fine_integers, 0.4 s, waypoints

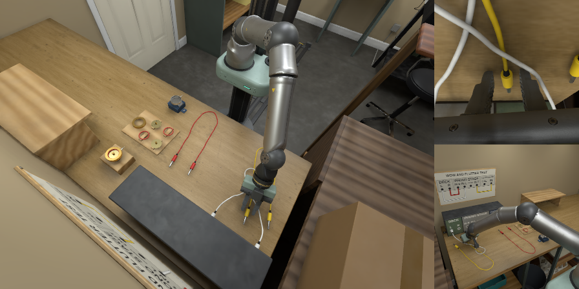R 670 423 16, 56 11 -82, -19 98 0, 30. Base. Camera 895 378 742, -45 -24 -86, -55 83 6
67040,42293,1646,-2452,25202,783,3016,0,0,0

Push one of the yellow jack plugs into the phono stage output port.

67020,42300,1646,-2346,25209,748,16,10,0,-4
